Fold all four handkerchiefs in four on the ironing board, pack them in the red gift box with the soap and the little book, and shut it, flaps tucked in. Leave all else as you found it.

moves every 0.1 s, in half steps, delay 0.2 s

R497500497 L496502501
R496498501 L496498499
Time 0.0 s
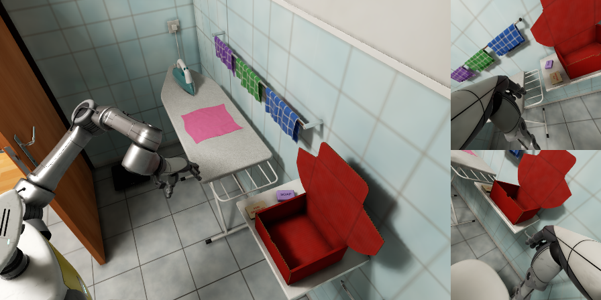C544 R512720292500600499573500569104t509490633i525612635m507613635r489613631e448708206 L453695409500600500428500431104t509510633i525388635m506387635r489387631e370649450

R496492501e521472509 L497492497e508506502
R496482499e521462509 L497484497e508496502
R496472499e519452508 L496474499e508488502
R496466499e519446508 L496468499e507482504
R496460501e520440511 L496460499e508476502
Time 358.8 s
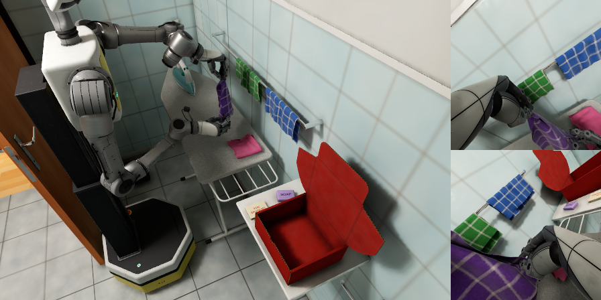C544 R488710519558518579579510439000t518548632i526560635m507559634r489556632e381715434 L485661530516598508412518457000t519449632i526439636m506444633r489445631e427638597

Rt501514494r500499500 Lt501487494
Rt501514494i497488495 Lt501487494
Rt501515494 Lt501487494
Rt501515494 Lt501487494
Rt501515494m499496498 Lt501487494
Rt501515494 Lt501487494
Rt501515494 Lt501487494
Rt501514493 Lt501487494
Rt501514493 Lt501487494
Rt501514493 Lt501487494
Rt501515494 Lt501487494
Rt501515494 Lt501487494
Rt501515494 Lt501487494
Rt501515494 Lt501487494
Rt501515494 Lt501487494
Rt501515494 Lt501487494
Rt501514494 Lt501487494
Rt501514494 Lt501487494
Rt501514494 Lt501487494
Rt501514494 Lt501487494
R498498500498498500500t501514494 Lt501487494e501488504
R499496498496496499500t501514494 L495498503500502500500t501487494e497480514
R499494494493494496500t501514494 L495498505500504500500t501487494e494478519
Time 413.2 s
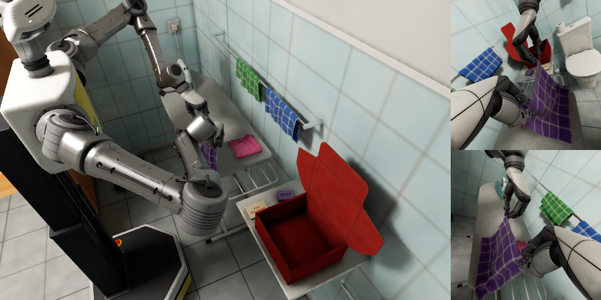C544 R479696461502600508530492595000t518549633i525559636m507558635r489554631e478636343 L461700503506600496415508552000t519451632i525438636m506442634r489445632e392603575

R536520513502516499500t501516493 L538518513499486496500t501486494
R536520513502518499500t501516493 L536520513501486496500t501486494m500504498
R536520513503518497500t501516493 L536520513501486496500t501486494r500501500
R537520511503518497500t501516493 L534520512499486498500t501486494
R535520510502516499500t501516493e508524543 L534518512499486498500t501486494
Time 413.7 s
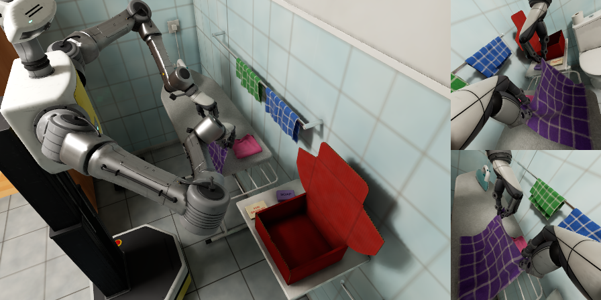C544 R490701465504600509544490589000t518549633i525559636m507558635r489554631e478643347 L471705508509600496409509541000t519451632i525438636m506443634r489445632e395610574

R530516511502514499500t501516493e509518541 L530516511501486496500t501486494
R524512510502512499500t501516493 L525512506501488496500t501486494
R516510504502508499500t501516493 L518508502500492498500t501486494
R510506500500506498500t501516493 L510504502t501486494
R504502499t501516493 L504502499500498498500t501486494
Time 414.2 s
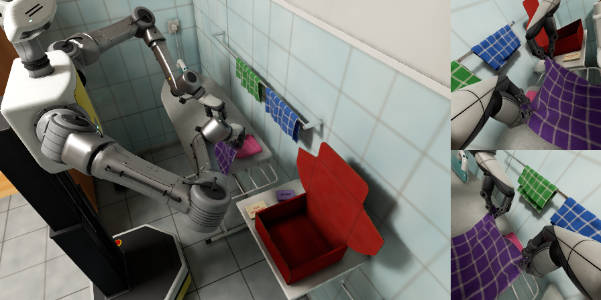C544 R498706469506599510555489583000t518549633i525559636m507558635r489554631e478647351 L480710511511599496405511530000t519451632i525438636m506443634r489446632e397615573

Rt501516493 Lt501486494
Rt501516493 Lt501486494
Rt501516493 Lt501486494
R499502496t501516493 Lt501486494
Rt501516493 Lt501486494
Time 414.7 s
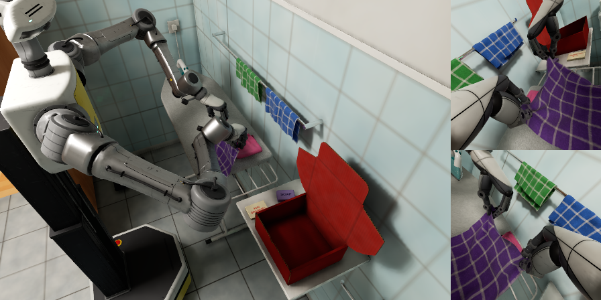C544 R499706469507599510556488582000t518549633i525559636m507558635r489554631e478648352 L481710512512599496405512529000t519451632i525438636m506443634r489446632e397616573

Rt501516493 Lt501486494
Rt501516493 Lt501486494
R500500500t501516493 L500500500t501486494
R499500504502502499500t501516493 L501500504500498500500t501486494
R500500508t501516493 L504500509t501486494
R502500511500504500500t501516493 L505500514500498500500t501486494
R503498513500504500500t501516493 L507498516500496500500t501486494e504496499
R501498513t501516493 L509498516t501486494e502498499
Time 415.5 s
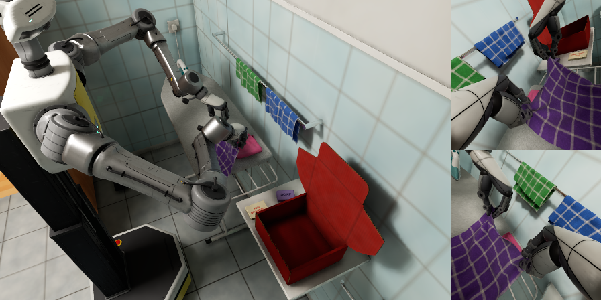C544 R500706471507599510558488581000t518549633i525559636m507558635r489554631e479649354 L482710514512599496405512528000t519451632i525438636m506443634r489446632e396616573

R502500511500502500500t501516493 L507498512502498500500t501486494
R500500508500504500500t501516493 L506500512502498500500t501486494
R499500506t501516493 L503498507t501486494
Rt501516493 L500500502t501486494
Rt501516493 Lt501486494
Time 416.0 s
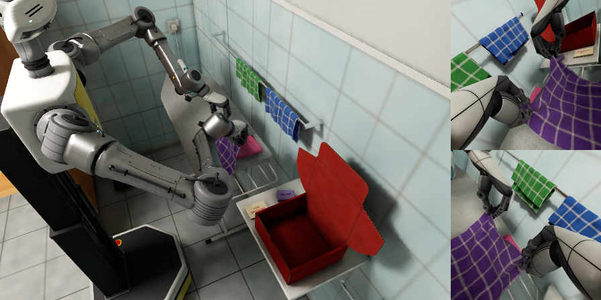C544 R500706475507599510560488579000t518549633i525559636m507558635r489554631e479650358 L484710519511599497404512526000t519451632i525438636m506443634r489446632e397614573

Rt501516493 Lt501486494
Rt501516493 Lt501486494
Rt501516493 Lt501486494
Rt501516493 Lt501486494
R500502498t501516493 L499502496500498500500t501486494
R504506499t501516493 L499506496t501486494
R509514498502500499500t501516493 L499512496500498498500t501486494
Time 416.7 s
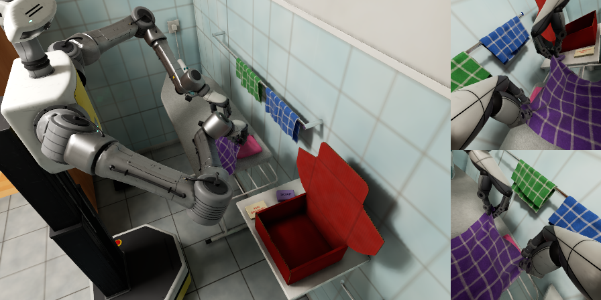C544 R501706475507599510560488579000t518549633i525559636m507558635r489554631e479650358 L484710519511599497404512525000t519451632i525438636m506443634r489446632e397614573

R513522499t501516493 L497520495500496498500t501486494
R516528500t501516493 L496528493500494498500t501486494
R516534500t501516493 L496532491500492498500t501486494
R513536497502500499500t501516493 L496534491500490498500t501486494
R508534494t501516493 L496532489499490498500t501486494
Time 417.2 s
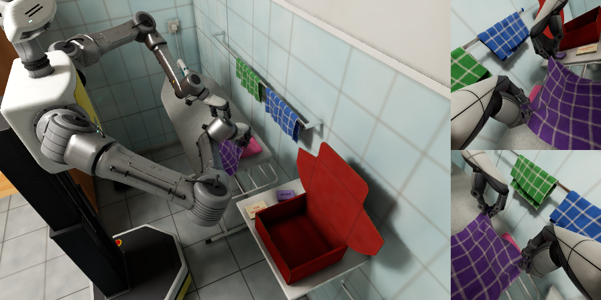C544 R505712476508599510560487579000t518549633i525559636m507558635r489554631e478654359 L484716518513599498403513521000t519451632i525438636m506443634r489446632e396621573

R500530490505500497500t501516493 L491528486499490496500t501486494
R493526486505500495500t501516493 L485524484499490494500t501486494
R482522479508500494500t501516493 L478522480500492490500t501486494
R469520474510500492500t501516493e478534489 L471520477499492487500t501486494e475556502
R463520473512500493500t501516493e473538483 L467518474499492487500t501486494
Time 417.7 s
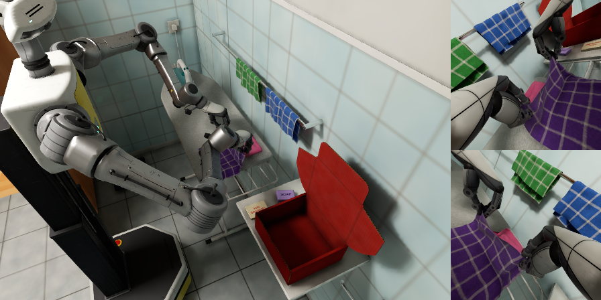C544 R505719474511598514559482579000t518549633i525559636m507558635r489554631e474661356 L482723515517598498402518512000t519451632i525438636m506443634r489446632e394633573

R465522473512500493500t501516493e467544484 L469516474499492485500t501486494
R467524474510500492500t501516493 L471520477499494485500t501486494
R467526474510500492500t501516493 L472522479499496485500t501486494
R469524476512500493500t501516493 L472522479499496487500t501486494
R471526477512500493500t501516493 L474520482499494487500t501486494
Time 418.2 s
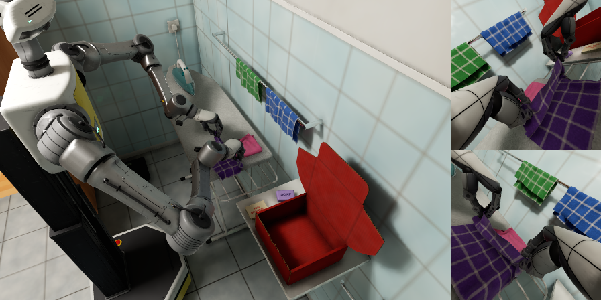C544 R495725467518595525557469576000t518548633i525559636m506558635r489554631e463672347 L474728509531595498405531506000t519451632i525438636m506443634r489446632e386647573

R472528479510500492500t501516493 L475522482499494485500t501486494
R474532482510500492500t501516493 L479524483499496485500t501486494
R477534484510500492500t501516493 L481524483501498488500t501486494
R481534483510500492500t501516493 L483526486500498490500t501486494e484532490
R483532486510500494500t501516493 L485524486500500490500t501486494
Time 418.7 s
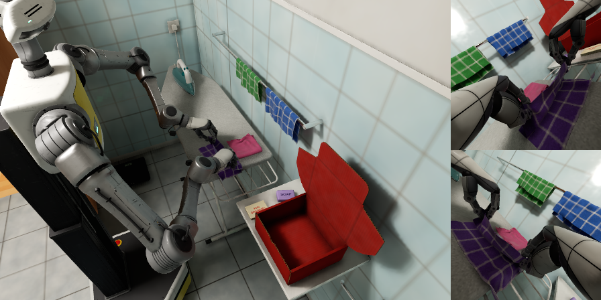C544 R489731464524591532555460573000t518548633i525559635m506558635r489554631e449684340 L469733506541591499409541502000t519451632i525438636m506443634r489446632e379660571

R484530488509500496500t501516493 L487522487500500492500t501486494
R488524491507500496500t501516493 L490516489499498494500t501486494
R494516492t501516493 L493512494499498496500t501486494
R497508495t501516493 Lt501486494
Rt501516493 Lt501486494
